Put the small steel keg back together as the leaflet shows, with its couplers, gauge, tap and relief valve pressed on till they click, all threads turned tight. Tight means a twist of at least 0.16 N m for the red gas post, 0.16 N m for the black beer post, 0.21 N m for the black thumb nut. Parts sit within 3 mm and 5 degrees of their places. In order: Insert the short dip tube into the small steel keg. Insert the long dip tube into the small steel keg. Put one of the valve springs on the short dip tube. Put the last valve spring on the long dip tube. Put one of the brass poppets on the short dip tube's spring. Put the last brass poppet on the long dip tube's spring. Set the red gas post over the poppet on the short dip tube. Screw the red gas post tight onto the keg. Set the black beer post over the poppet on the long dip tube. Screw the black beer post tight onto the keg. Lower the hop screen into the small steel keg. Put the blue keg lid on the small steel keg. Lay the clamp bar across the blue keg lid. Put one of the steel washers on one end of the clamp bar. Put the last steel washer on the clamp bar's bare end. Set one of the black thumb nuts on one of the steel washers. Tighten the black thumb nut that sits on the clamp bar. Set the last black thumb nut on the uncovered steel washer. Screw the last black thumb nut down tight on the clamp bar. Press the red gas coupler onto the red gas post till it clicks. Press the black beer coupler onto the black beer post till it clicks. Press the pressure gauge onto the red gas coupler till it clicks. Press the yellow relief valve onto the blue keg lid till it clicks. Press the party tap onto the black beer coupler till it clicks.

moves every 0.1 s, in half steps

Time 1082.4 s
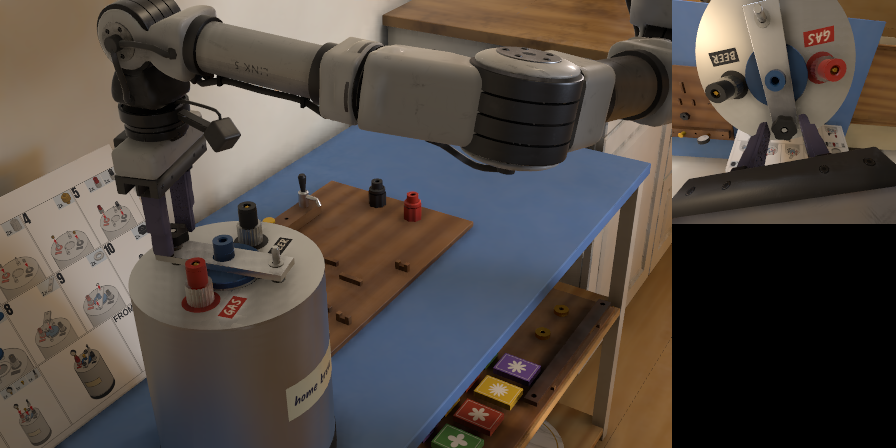C530 R451622455499600501478500402041e535572419

R500500500500390500500
R500500502502390500500
R500500500502390500500
R500500500500390500500
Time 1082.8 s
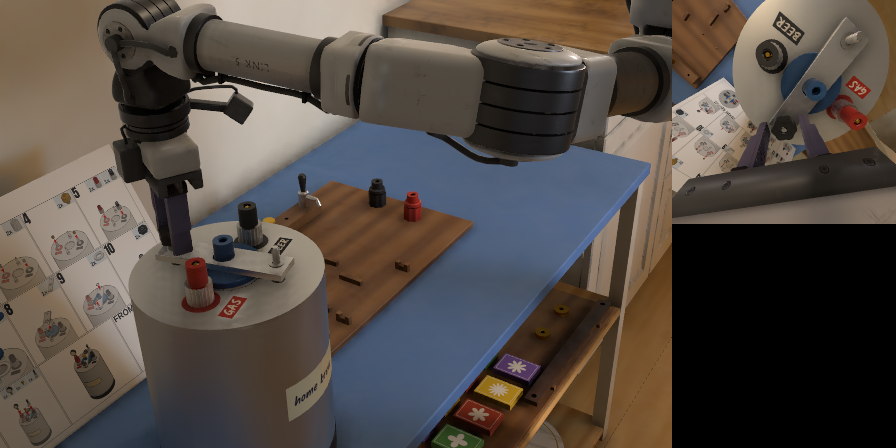C530 R451622455498600501554501416041e535570419

R500500500500390500500
R500500500502392500500
R500500498502392498500
R500500500502390498500
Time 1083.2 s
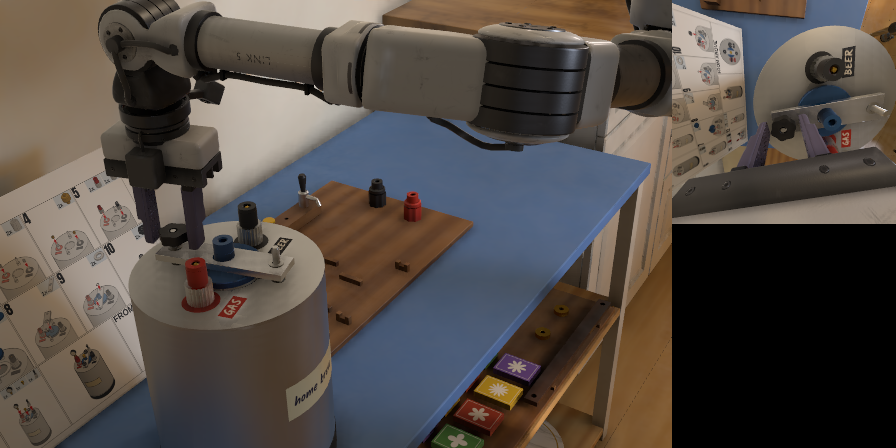C530 R451622455499600501598502478041e536567420

R500500502500390500500
R500500500500390500500
R500498500500398500500
R500500500500434500500
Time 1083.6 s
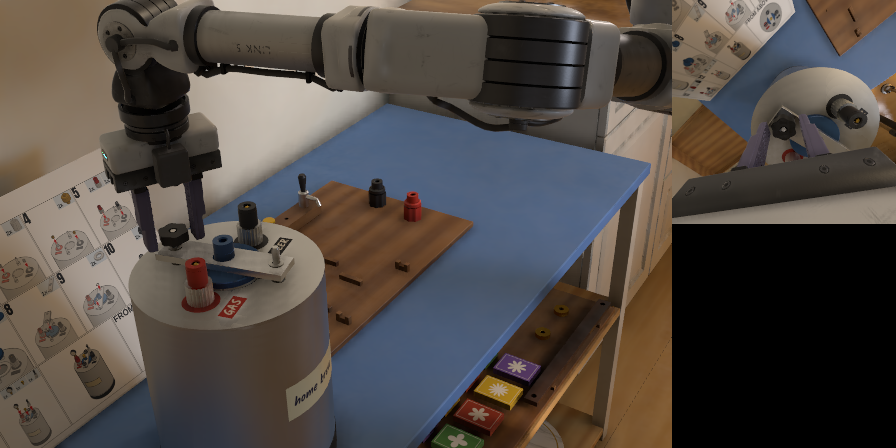C530 R451622455499600500585501552041e536563421

R500500500500474500500
hold
hold
R500500500500500500460
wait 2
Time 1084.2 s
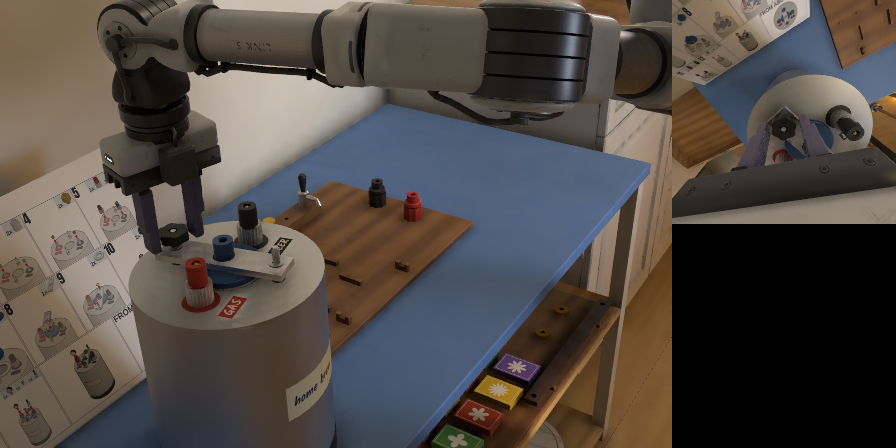C530 R451622455499600500578501562041e536562421

hold
hold
hold
R500500500500508500500
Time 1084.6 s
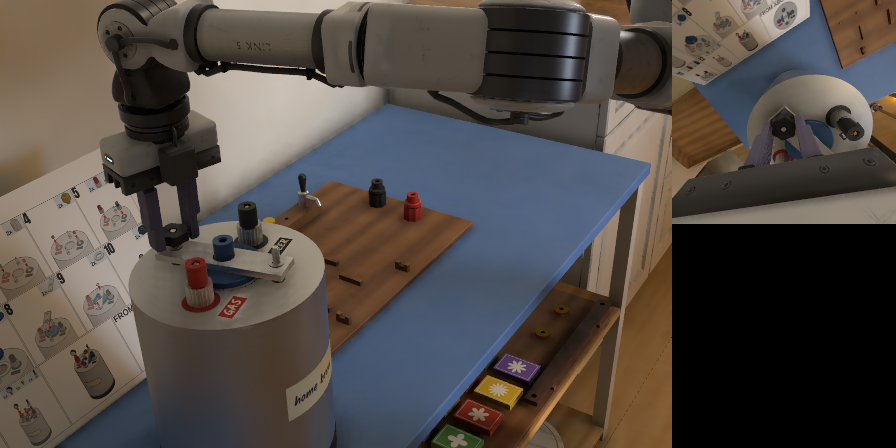C530 R451622455499600500578501562030e536562421

R500500500500544500500e499518494
R500500500500584500500
R500500500500606500500
R500500500500610500500
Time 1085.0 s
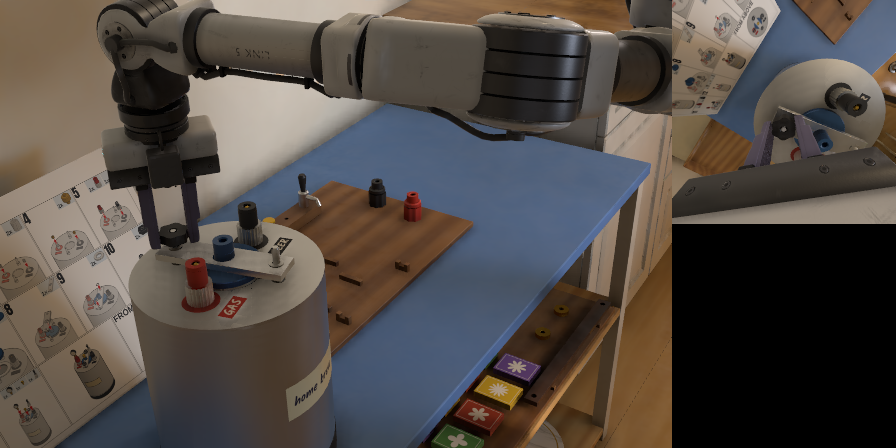C530 R451622455499600500599501517030e536566420

R502500502500610500500
R502500500498610500500
R502500500498610500500
R502500500498610500500
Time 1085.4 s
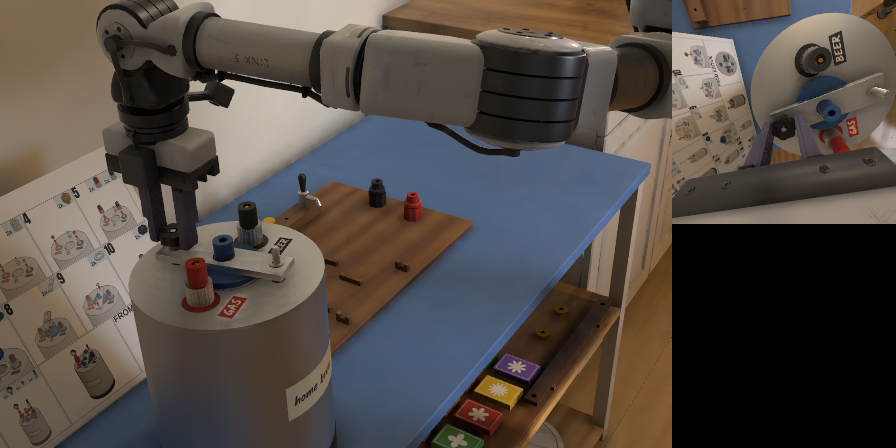C530 R451622455498600500582502442030e535569419

R502500500500610500500
R502500500500610500500
R502500500498610500500
R502500500498610500500
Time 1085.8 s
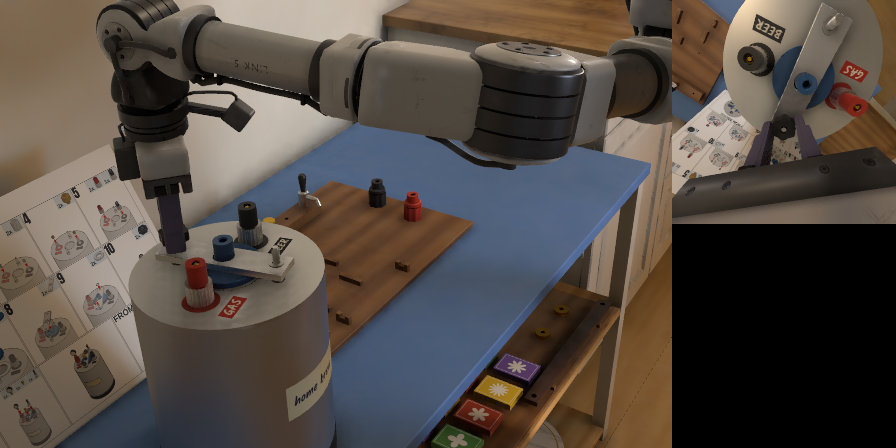C530 R451622455498600501517501401030e535572419

R502500500498610500500
R502500500498610500500
R502500500498610500500
R502500500498610502500
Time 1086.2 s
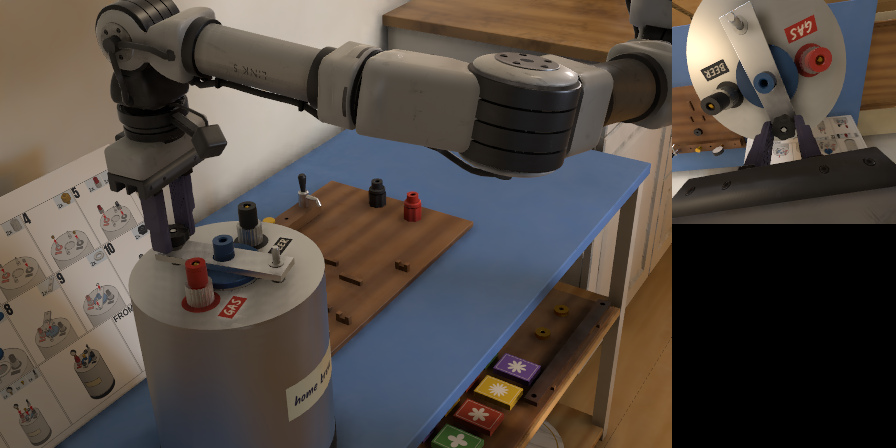C530 R451622455499600501442500418030e534574419

R502500500498610502500
R502500500498610502500
R502500498498610502500
R500500498498610502500
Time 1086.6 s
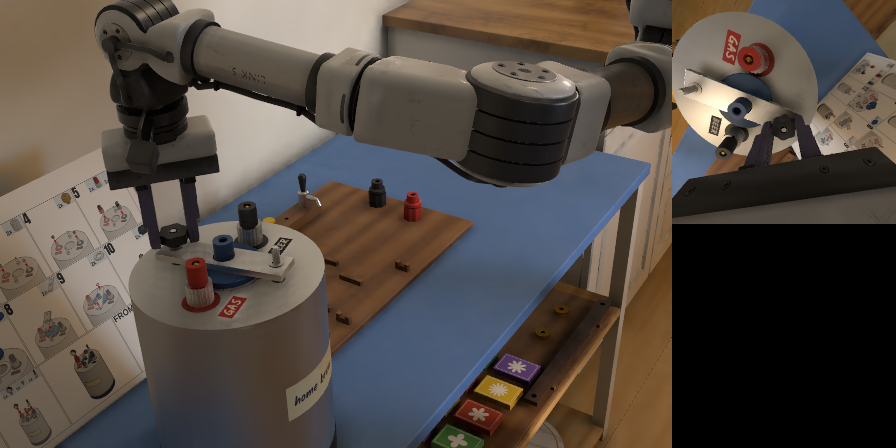C530 R451622455499600501401500483030e534576419

R500500500498610502500
R500500500500610502500
R500500500500610502500
R500500500500610502500
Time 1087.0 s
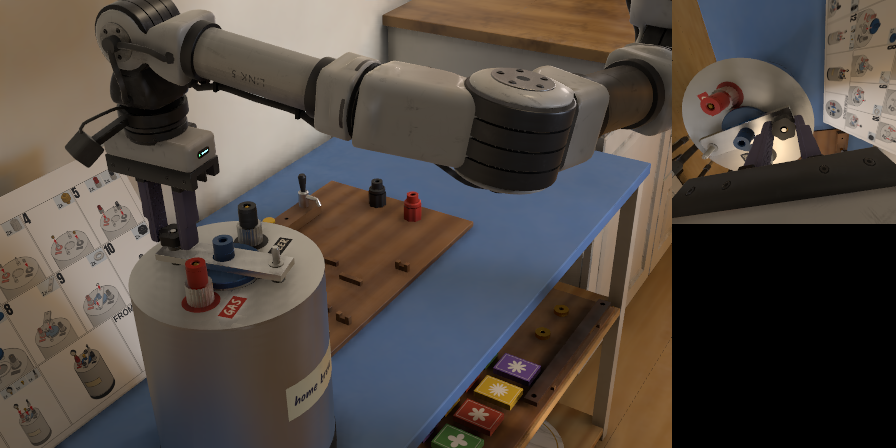C530 R451622455499600500418499558030e534577418

R500500500500610502500
R500500500500610502500
R500500500500610502500
R500500500500602502500
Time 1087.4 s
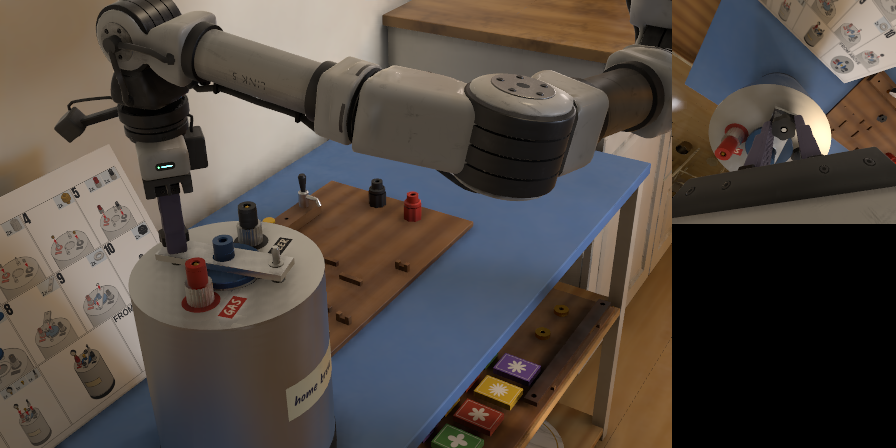C530 R451623455499600500483499599030e534579418

R500500500500566502500
hold
hold
hold
R500500500500500500511
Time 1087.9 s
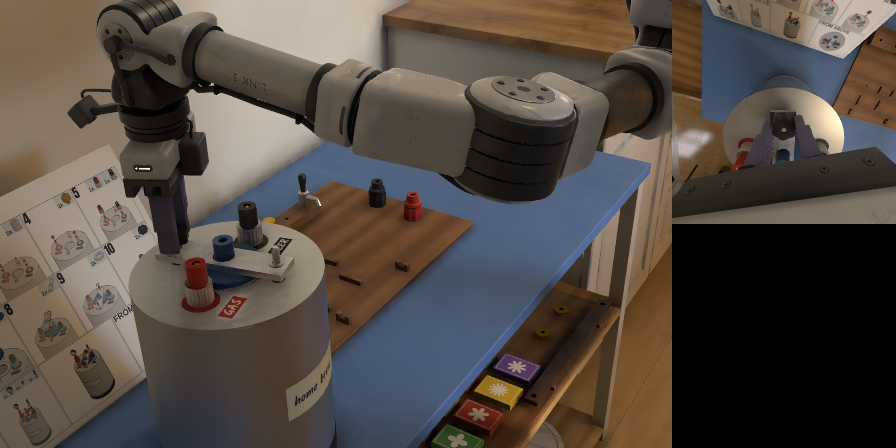C530 R451623455499600501512500599030e534579418

hold
hold
hold
R500500500500478500500
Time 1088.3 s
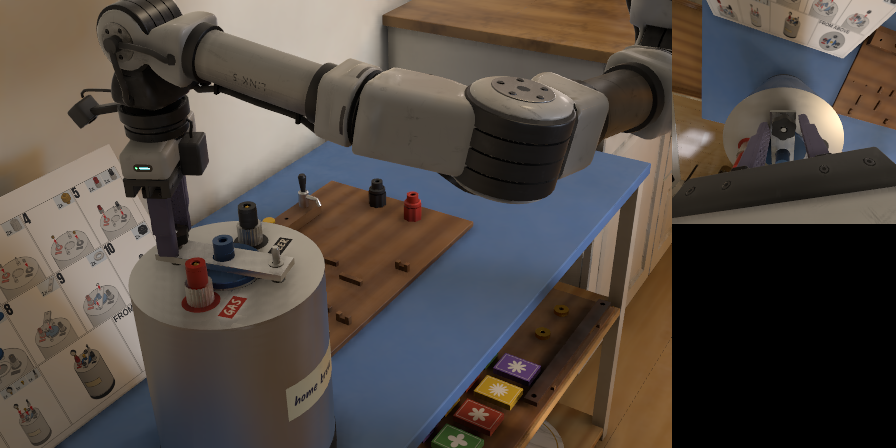C530 R451623455499600501512500599041e534579418

R500500500500436500500
R500500500500404500500
R500500500502392500500
R500500500502390500500e502500498
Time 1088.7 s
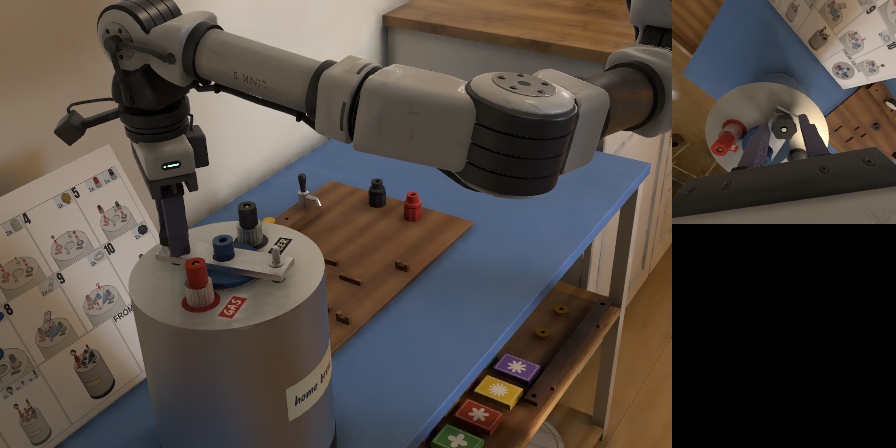C530 R451623455499600500456499590041e534578418

R500500500500390500500
R500500500500390500500
R500500500502390500500
R500500500502390500500
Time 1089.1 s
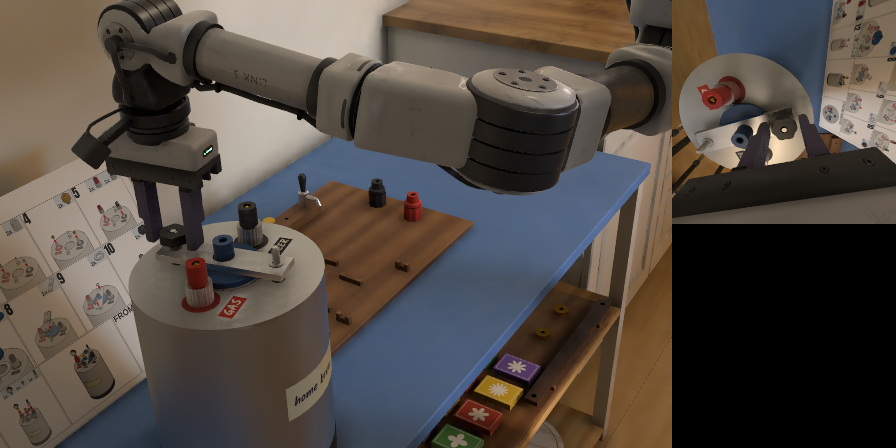C530 R451623455499600500405498532041e534577418

R500500500500390500500
R500500500500390500500
R500500500502390500500
R500500500502390500500
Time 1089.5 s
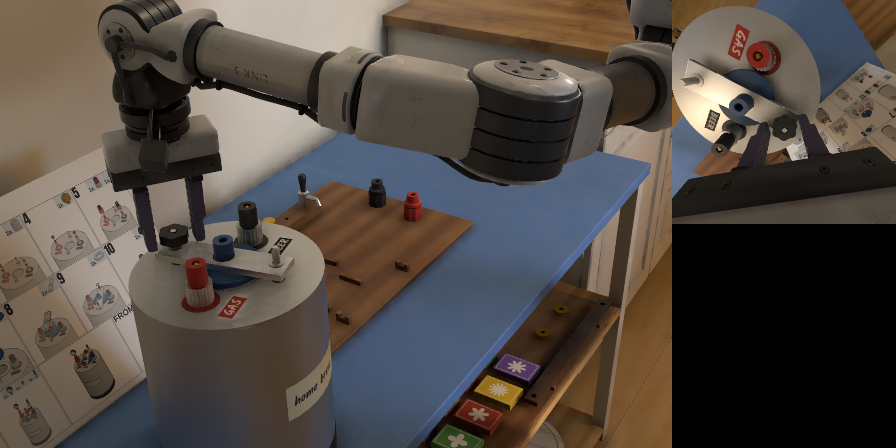C530 R451623455499600500411499455041e534575418

R500500500502390500500
R500500500500390500500
R500500500500390500500e502496500
R500500500502392500500
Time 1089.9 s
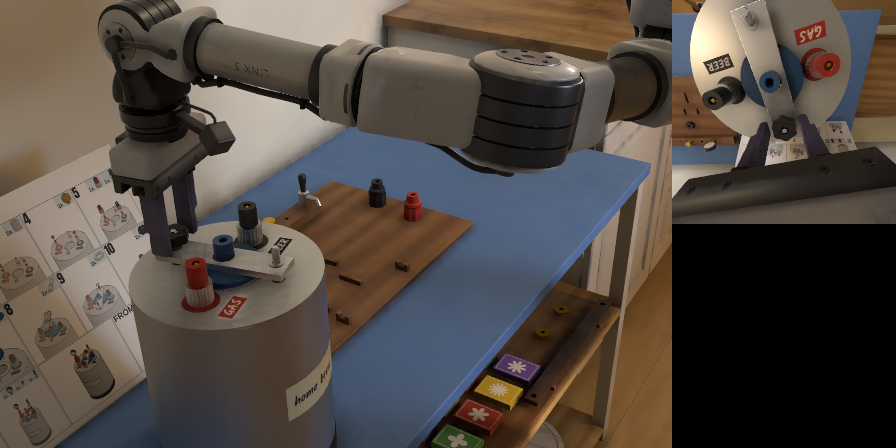C530 R451623455499600500469500405041e535573419

R500500500502392500500
R500500498502390500500
R500500500500390500500
R500500500500390498500
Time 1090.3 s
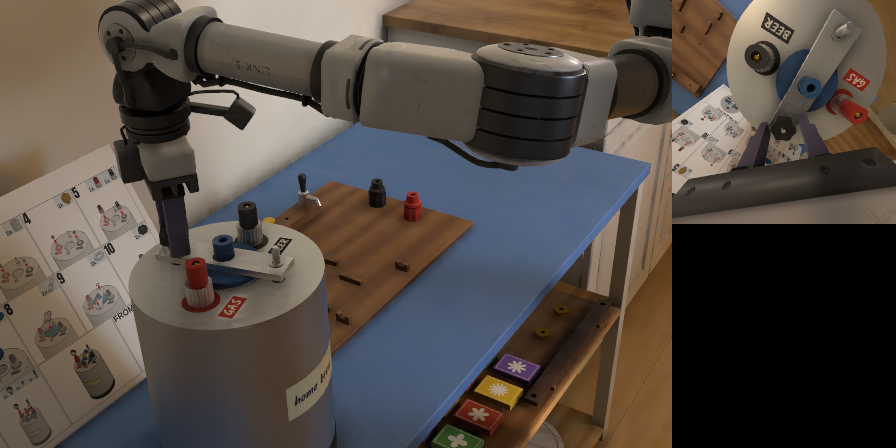C530 R451623455498600500545501411041e535571419

R500500500502390500500
R500500500502390500500
R500500500500390500500
R500500500500390498500
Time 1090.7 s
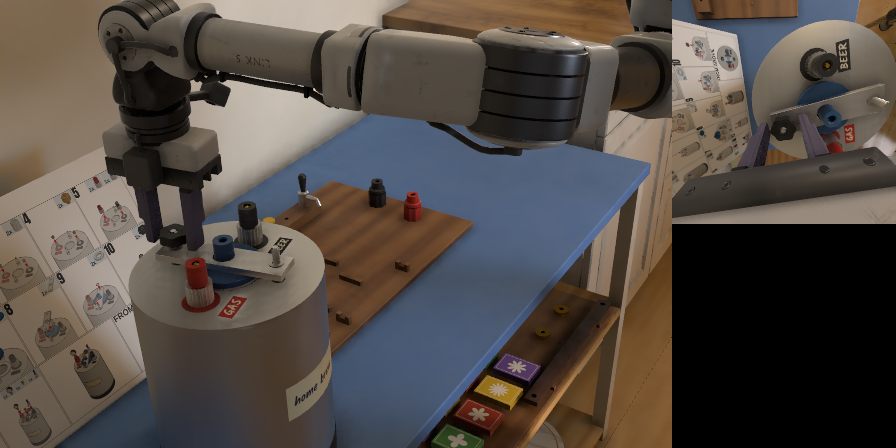C530 R451623455499600500595502469041e536568419

R500500500502390500500
R500500500502392500500
R500500500500392500500
R500498500500414500500e500490504
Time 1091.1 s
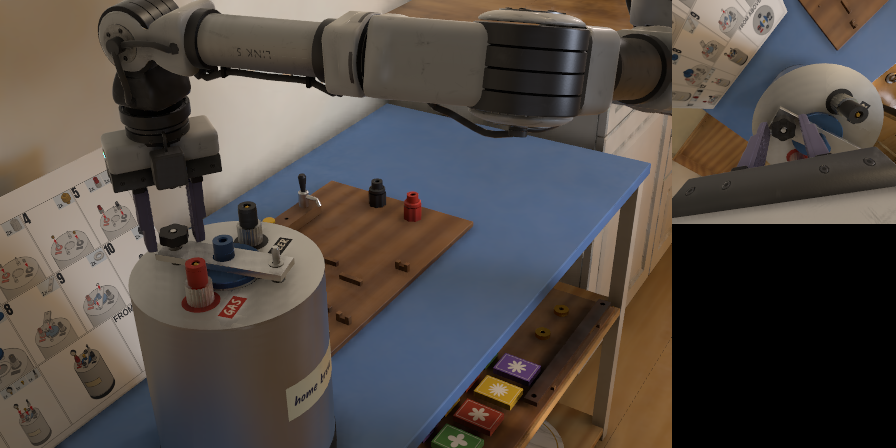C530 R451623455498600500590501544041e536564421

R500500500500454500500
hold
R500500500
hold
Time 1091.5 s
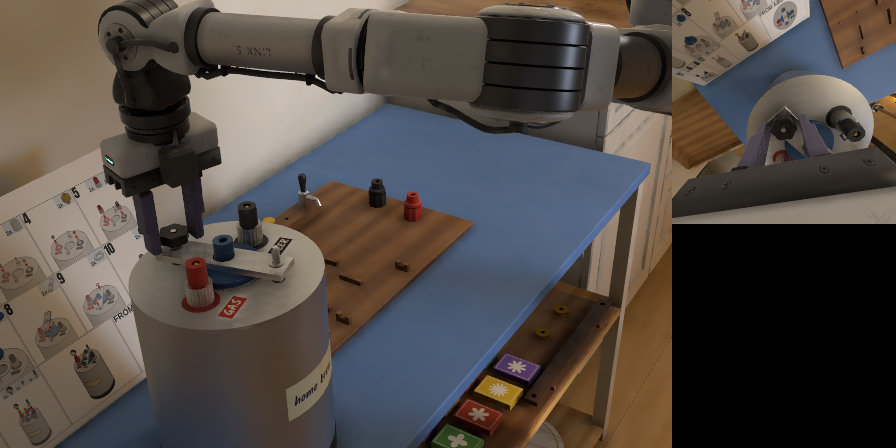C530 R451623455498600500579501562041e536564421

R500500500500502500460
hold
R500500500
hold
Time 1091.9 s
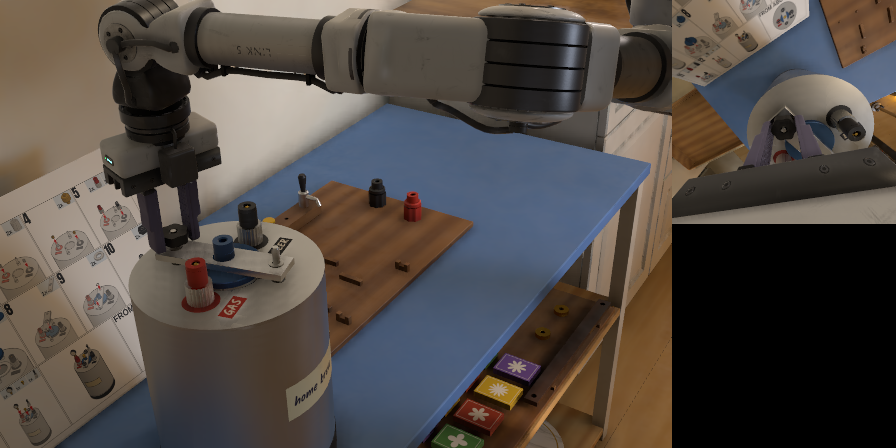C530 R451623455498600500579501561030e536564421

hold
hold
R500500500500522500500
R500500500500564500500
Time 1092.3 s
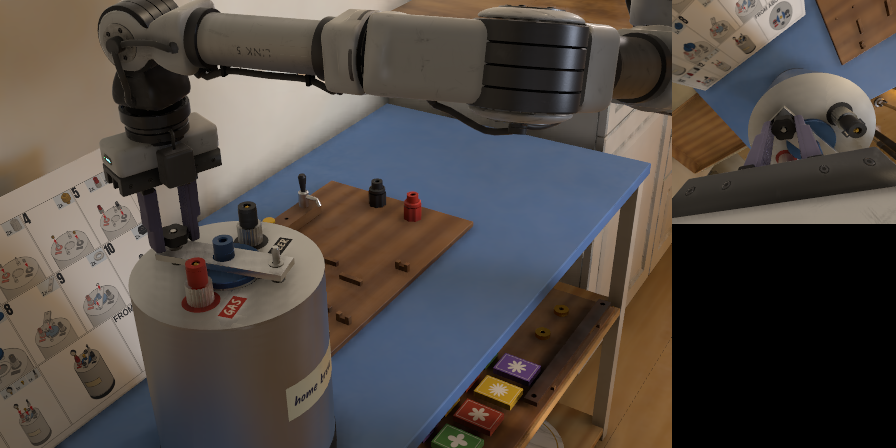C530 R451623455498600500585501552030e536564420

R500500500500598500500
R500500500500608500500
R500500500498610500500
R502500500498610500500
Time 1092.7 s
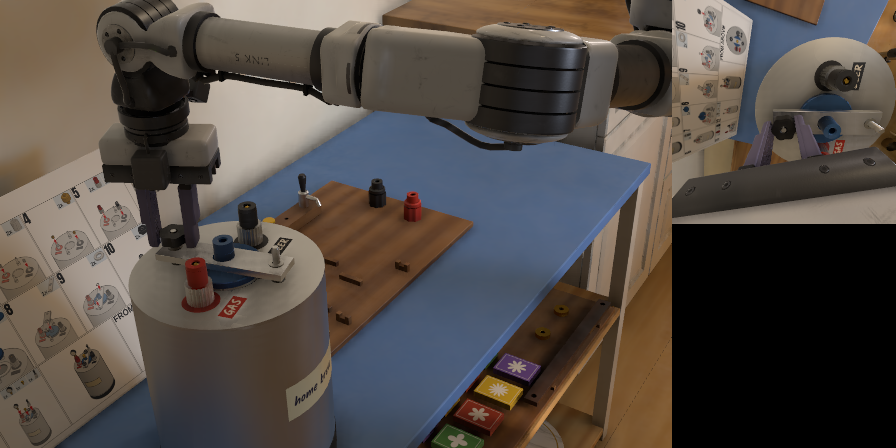C530 R451623455499600501597501478030e536567420

R502500500498610500500
R502500500498610500500
R502500500498610500500
R502500500498610502500
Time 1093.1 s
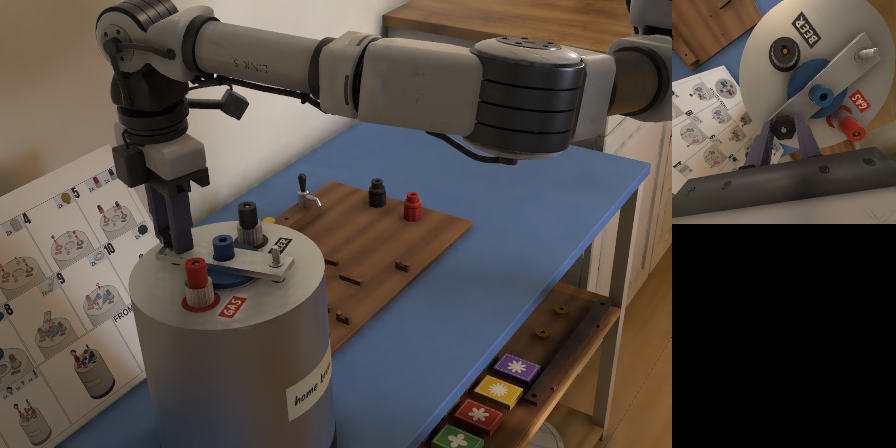C530 R451623455499600501553501415030e535570419

R502500500498610502500
R502500500498610500500
R502500500498610500500
R502500500498610502500
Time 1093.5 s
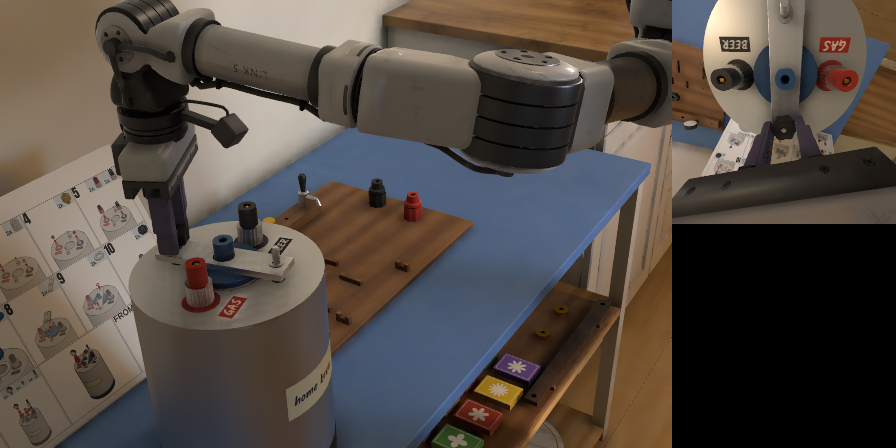C530 R451623455499600501478501403030e535573419

R502500500498610502500
R502500500498610502500
R502500500498610502500
R502500498498610502500
